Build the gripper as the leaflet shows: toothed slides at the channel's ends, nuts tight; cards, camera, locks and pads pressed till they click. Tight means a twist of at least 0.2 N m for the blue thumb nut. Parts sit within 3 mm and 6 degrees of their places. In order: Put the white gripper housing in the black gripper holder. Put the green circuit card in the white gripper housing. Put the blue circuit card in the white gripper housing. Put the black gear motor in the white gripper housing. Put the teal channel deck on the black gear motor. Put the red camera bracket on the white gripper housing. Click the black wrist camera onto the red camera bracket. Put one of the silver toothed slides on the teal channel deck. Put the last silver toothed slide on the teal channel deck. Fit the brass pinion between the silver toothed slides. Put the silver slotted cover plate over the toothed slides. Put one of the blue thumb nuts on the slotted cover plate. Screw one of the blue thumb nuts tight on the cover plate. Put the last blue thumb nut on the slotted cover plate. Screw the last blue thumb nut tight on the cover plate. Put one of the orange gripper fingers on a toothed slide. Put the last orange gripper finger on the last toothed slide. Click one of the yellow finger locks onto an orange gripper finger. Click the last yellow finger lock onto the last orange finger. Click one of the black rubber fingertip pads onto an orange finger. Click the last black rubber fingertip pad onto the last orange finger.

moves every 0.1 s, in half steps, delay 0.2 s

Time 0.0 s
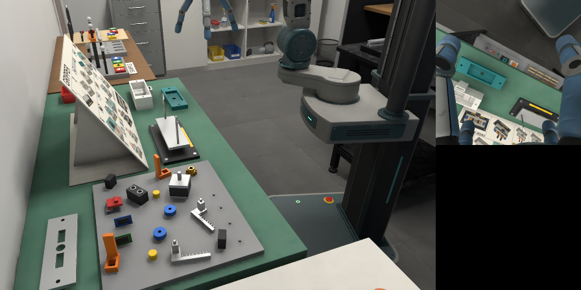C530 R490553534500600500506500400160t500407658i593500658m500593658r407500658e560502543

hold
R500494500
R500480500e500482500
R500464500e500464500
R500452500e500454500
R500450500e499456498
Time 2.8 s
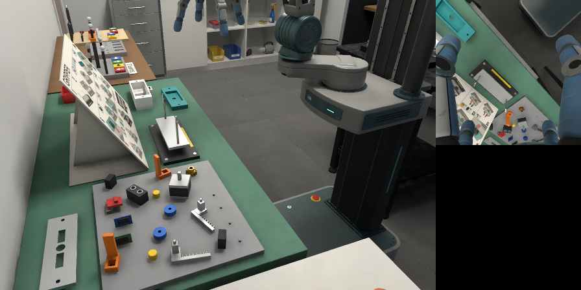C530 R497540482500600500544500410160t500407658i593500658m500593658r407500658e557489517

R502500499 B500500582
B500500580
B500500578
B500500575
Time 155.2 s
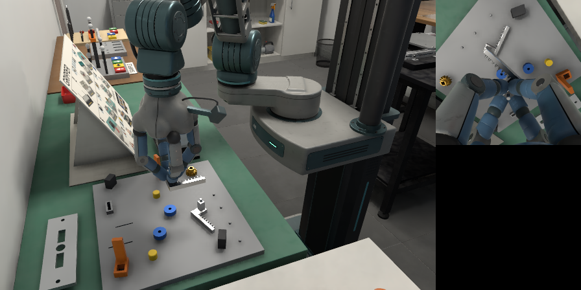C530 R476580382499600499412499452005t500488657i512500657m500512657r488500657e502496447

R488478617504424499500
R488488618504422499500
R487494621502422499500
R487498621502422499500
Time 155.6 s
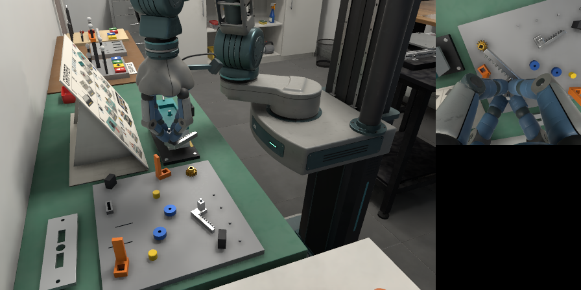C530 R474575406499600499449499414005t500488657i512500657m500512657r488500657e507491468

R487500619502424499500
R488502617502430499500
R488506618502436499500
R489514608503446501500
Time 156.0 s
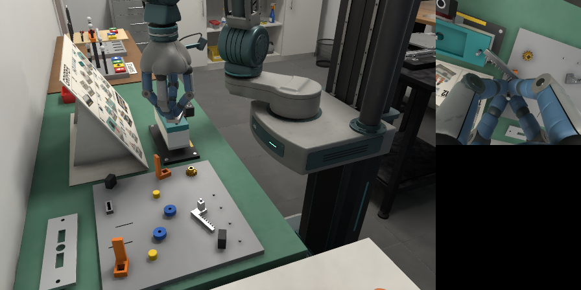C530 R471575431500600499501499400005t500488657i512500657m500512657r488500657e515489485

R490526586503458501500
R493534558502472499500
R497536527
R500528506
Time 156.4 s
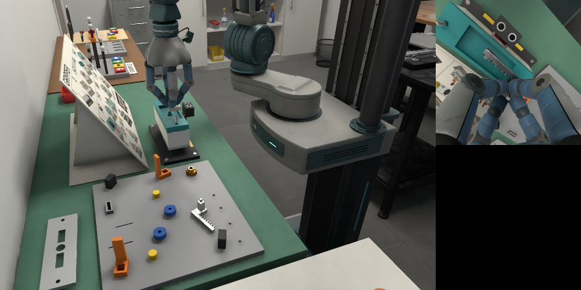C530 R469580449500600499533499405005t500488657i512500657m500512657r488500657e520489494

R499514498t500520488r531499477
hold
hold
hold
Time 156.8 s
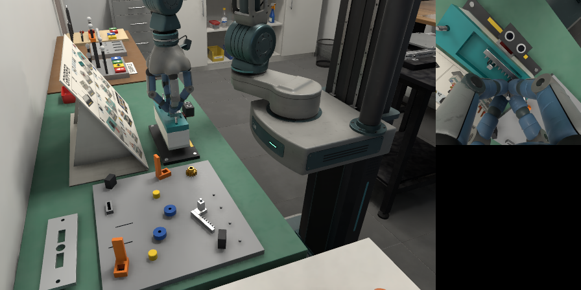C530 R469584450500600500534500406005t500488657i512500657m500512657r488500657e519489493

hold
R500502500
R501504502499500503500
R499506503
R499504503
R501508502500502500500
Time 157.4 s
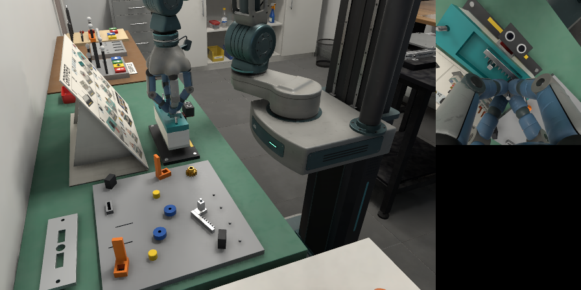C530 R469584450499600500534500406005t500488657i512500657m500512657r488500657e519489493

R503510501
R502510499
R500510500
R500512500
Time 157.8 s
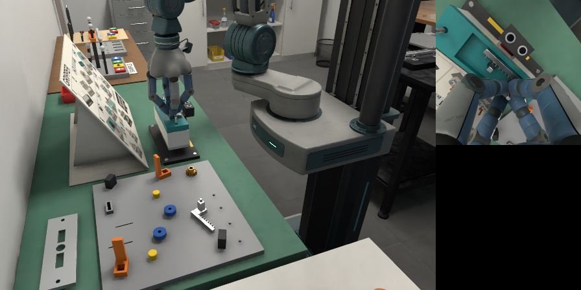C530 R469586451499600499533500406005t500488657i512500657m500512657r488500657e519489493

R502510499
R502506499
R500500500
hold
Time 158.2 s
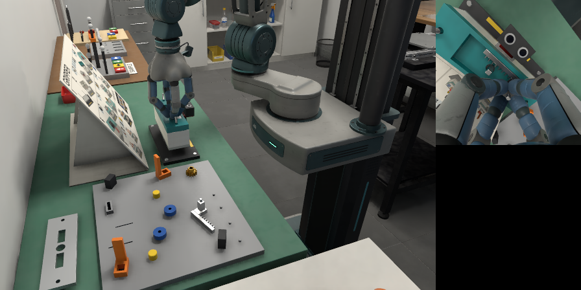C530 R469588451499600499533500405005t500488657i512500657m500512657r488500657e519489492

R500500500
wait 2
Rt500519488i470499478r531499477
Rt500516490i474499482m500475483r527499481
Rt500507497i489499494m500489494r512499494
Rt500499500i501500500m500501500r499500500
Rt500497500i503500500m500503500r497500500
Rt500496500i504500500m500504500r496500500
hold
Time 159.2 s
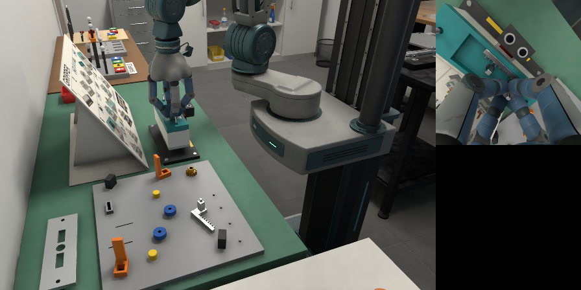C530 R469588451499600499533500406009t500486657i514500657m500514657r486500658e519489492

Rm500501500
Rt500499500m500501500r498500500
Rt500499500i501500500
R500494500t500499500i501500500m500501500
R500488500i501500500
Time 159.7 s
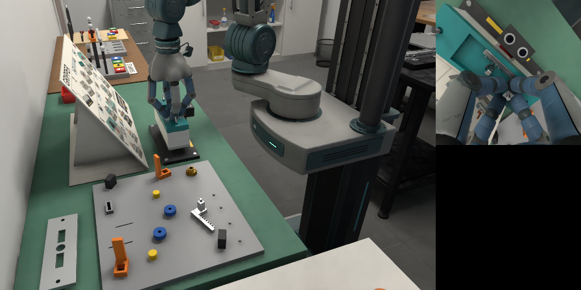C530 R469588451499600499533500406016t500483657i517500657m500517657r482500658e519489492

R500478500
R501468497
R507454478500498500500
R515446452499496498500t500497500i503500500m500503500r498500500
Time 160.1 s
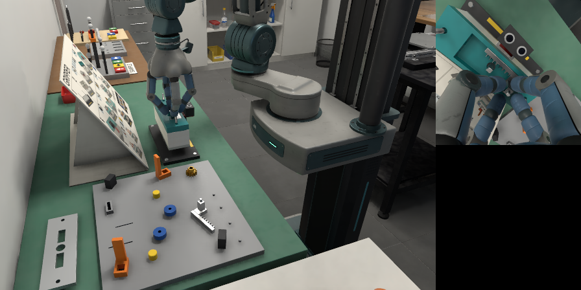C530 R469584450499600499533500405017t500482657i518500657m500518657r481500658e520489494

R522450423499490498500
R530464403500486500500r498500500
R534480391502482499500
R535492388502478499500
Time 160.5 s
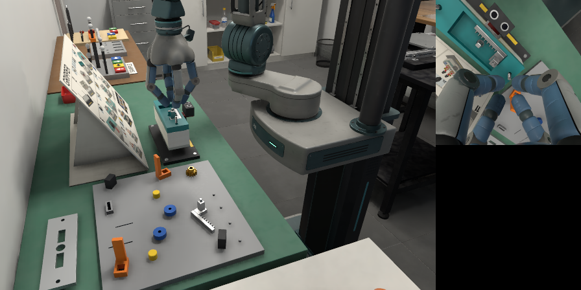C530 R473574436499600499538499408022t500479657i521500657m500520657r480500658e519489491

R535508388499476498500
R534522391499476498500
R533538395499478498500
R531552400500478500500
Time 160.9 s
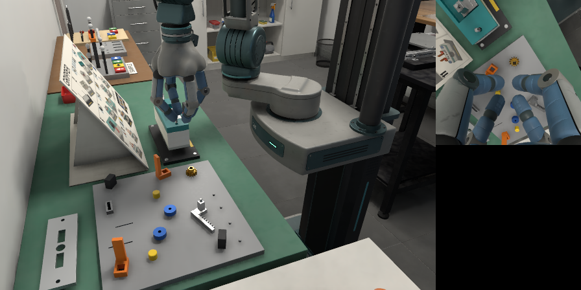C530 R481575413500600500553500415023t500479657i521500657m500521657r479500658e511490475

R530564409498480501500
R526574417498484501500
R522572429497490499500
R518566441
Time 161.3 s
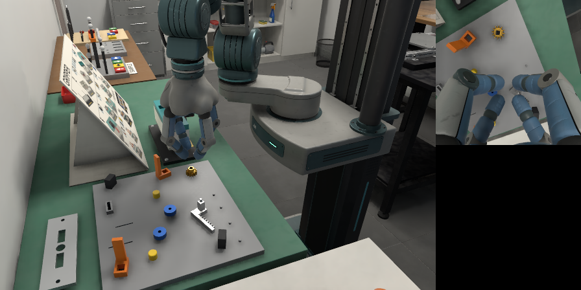C530 R487588393500600500564500424023t500479657i521500657m500521657r479500658e506493456

R513550457e493524449
R509534471e496518465
R504518486e499510484
Re499506496
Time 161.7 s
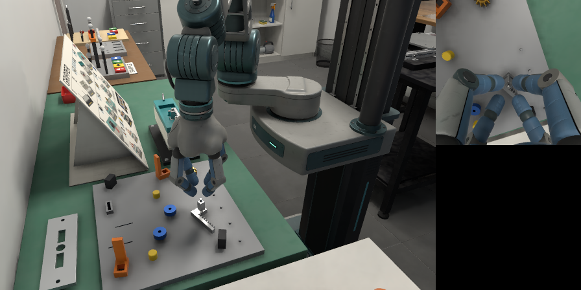C530 R490599383501600500566500425023t500479657i521500657m500521657r479500658e505497444

hold
hold
hold
R498514501500502500500
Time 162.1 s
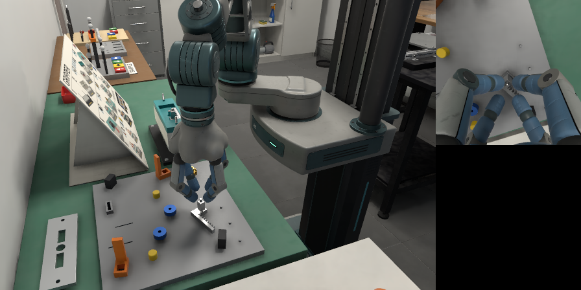C530 R490599382500600500566499425023t500479657i521500657m500521657r479500658e505498443

R496526501
R496532501
R498526501t500504500i495500500m500496500r506500500
R501516502
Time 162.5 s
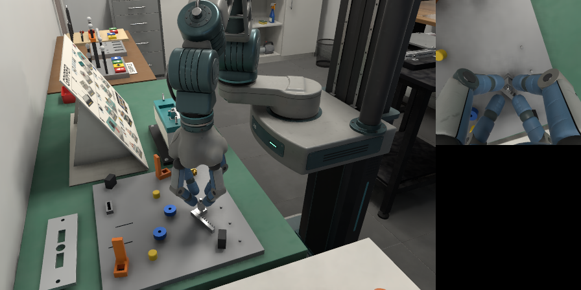C530 R490604382501600500565499424023t500479657i521500657m500521657r479500658e504499441

R500508500501502502500t500505500i495500500m500496500r506500500
R500504500t500505500i495500500m500496500r506500499
R500504500500500500500t500505500i495500500m500496500r506500499
Rt500505500i495500500m500496500r501500500
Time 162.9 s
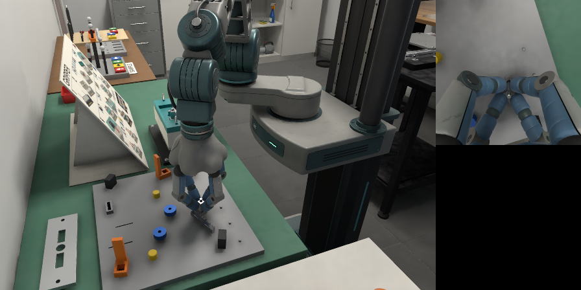C530 R490606382500600500564500424012t500485657i515500657m500516657r486500658e504500440

Rt500501500i498500499m500499500r502500499
Rt500507495i486500492m500487493r514500492
Rt500515490i475500483m500476484r526500483
Rt500517489i473500481m500473482r528500481
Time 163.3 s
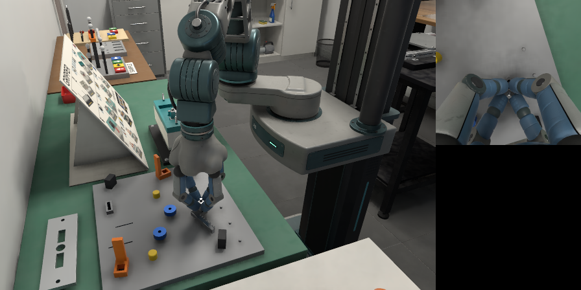C530 R490606383500600500565500424008t500487657i514500658m500515658r487500658e504500440

R500496500t500513493i478500486m500479487r523500486
R500488500
R500480500
R500470500
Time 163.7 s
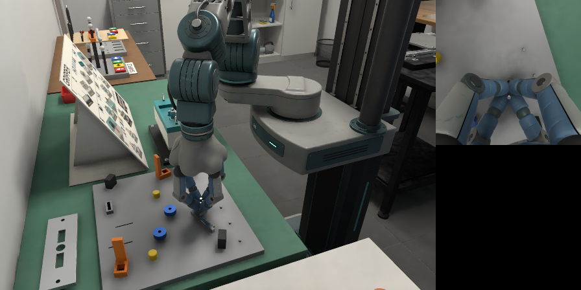C530 R490606383500600500565500424006t500488656i513500657m500513657r488500657e504500440

R494454513
R482436538t500514492i475500484m500476485r526500484
R471420561500502500500t500516490i472500481m500473482r529500481
R464412574t500518489i470500479m500471480r531500478
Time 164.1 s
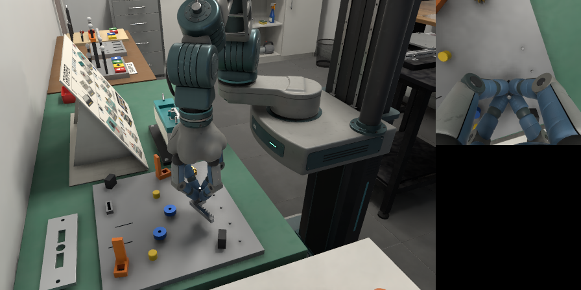C530 R488597386500600500565500424006t500488656i513500657m500513657r488500657e505496447

R458410580502506499500
R454414586502512499500
R448428594502516499500
R442444601500518500500
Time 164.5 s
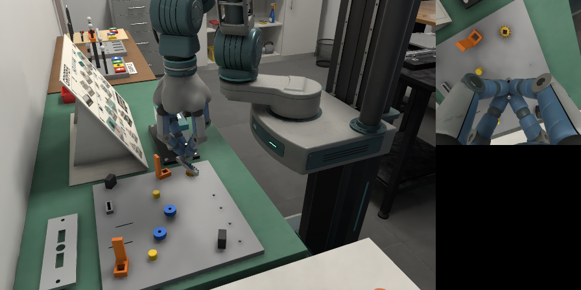C530 R480578402500600500561500421005t500489656i513500657m500513657r488500657e507491466

R438464607500518500500
R438486613502518499500
R445506617502520499500
R459520620503520501500
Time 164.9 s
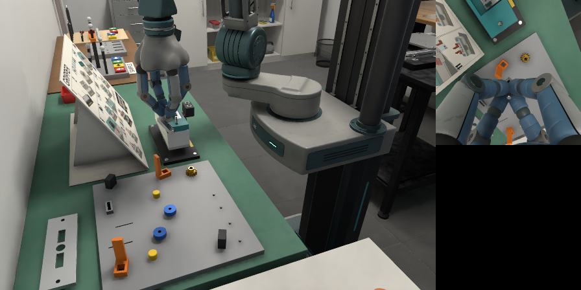C530 R467570425500600499550499414005t500489656i512500657m500513657r488500657e511489480

R475530623501518502500
R488536623501516502500
R498538615500514500500
R503536599500510500500
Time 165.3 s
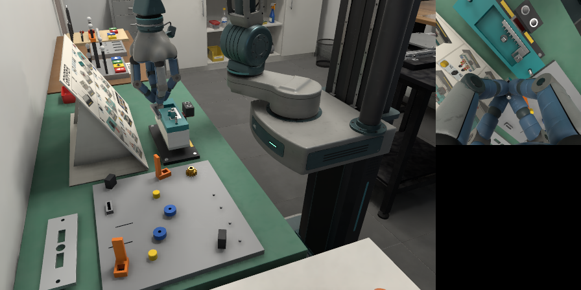C530 R462575447500600499540499408005t500489656i512500657m500513657r488500657e515489488

R504530577
R504520554503502501500
R502512531
R500504513
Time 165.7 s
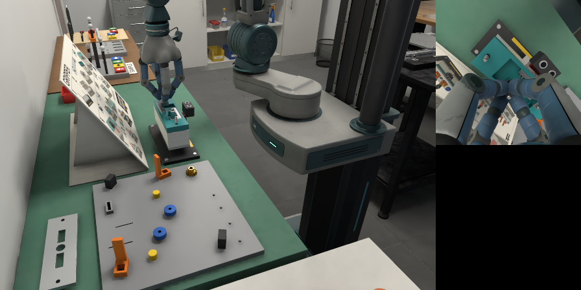C530 R462583467500600499534499406005t500489656i512500657m500513657r488500657e522489496

hold
hold
hold
R502502499
R502506499
